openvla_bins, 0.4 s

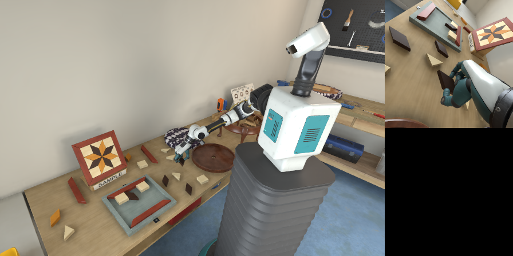R -70 217 1324, -7 87 48, -83 21 -51, 19, tips 17 22 107, 17 69 108, 6 44 67, -10 40 59, -21 40 53. Base. Camera 884, 7 -87 -48

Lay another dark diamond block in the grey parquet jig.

88 148 77 127 157 143 11 128 129 128 128 128 128 128 128 126 128 129 127 128 128 127 128 128 128
